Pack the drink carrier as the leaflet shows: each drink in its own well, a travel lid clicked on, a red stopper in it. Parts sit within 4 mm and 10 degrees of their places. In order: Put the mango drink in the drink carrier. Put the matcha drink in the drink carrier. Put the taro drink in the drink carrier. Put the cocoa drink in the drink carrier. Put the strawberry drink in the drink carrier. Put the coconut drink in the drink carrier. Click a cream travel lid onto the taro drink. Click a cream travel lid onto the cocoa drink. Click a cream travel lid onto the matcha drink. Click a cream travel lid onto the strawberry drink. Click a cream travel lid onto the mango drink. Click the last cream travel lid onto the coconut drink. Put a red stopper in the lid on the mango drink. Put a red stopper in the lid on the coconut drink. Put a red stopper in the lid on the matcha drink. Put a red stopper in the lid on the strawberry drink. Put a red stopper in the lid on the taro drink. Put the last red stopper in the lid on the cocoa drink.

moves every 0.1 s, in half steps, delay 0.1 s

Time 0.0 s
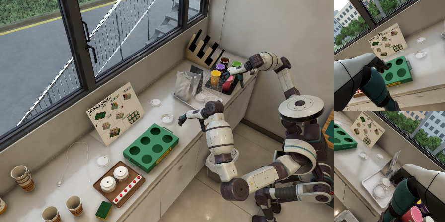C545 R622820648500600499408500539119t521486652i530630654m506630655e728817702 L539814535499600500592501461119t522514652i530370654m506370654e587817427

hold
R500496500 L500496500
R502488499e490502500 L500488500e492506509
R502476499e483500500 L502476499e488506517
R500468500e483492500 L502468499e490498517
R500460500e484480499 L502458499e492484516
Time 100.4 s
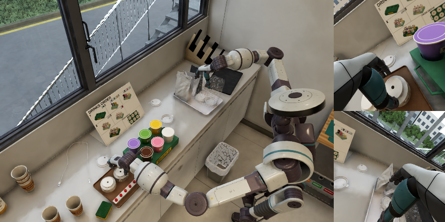C545 R563807638500600500443500582116t521490653i530626655m506626655e684768659 L424874492500600500582500443075t521489653i530394655m506394654e538826412

L500526500
L501520498
hold
L500504500
hold
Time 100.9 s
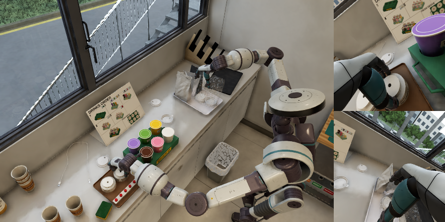C545 R563807638500600500443500582116t521490653i530626655m506626655e684768659 L424878492500600500582500443075t521489653i530394655m506394654e539828412

hold
L500502500t500498500i500501500m500502500
L500500500t500495500i500505500m500505500
hold
Lt500495500m500505500
Lt500501500i500505500m500501500
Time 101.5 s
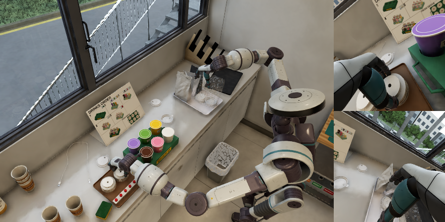C545 R563807638500600500443500582116t521490653i530626655m506626655e684768658 L424877492500600500582500443069t521487653i530399655m506397655e539828412

L500500500t500501500i501500500
L500486500t500496500i500502500m500501500
L500468500t500492500i500504500m500502500
L501440506t500490499i500506499m500503499
R500500500 L504420514
L513410531t501490499i500507499m500504499e485462503
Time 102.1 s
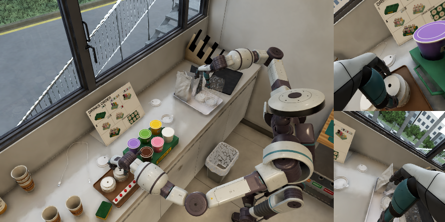C545 R562807638500600500443500582116t521490653i530626655m506626655e684768658 L424869493500600500582500443067t521486653i530399655m506398654e537824412

L519410549
L523416566
L527424574
L531438585
L532450586
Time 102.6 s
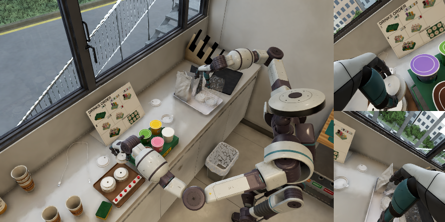C545 R562807638500600500443500582116t521490653i530626655m506626655e684768659 L430846508500600500582500443064t521484653i530400654m506399654e533816418

L528466573
L519478552e491486526
L511492527
hold
L498498499
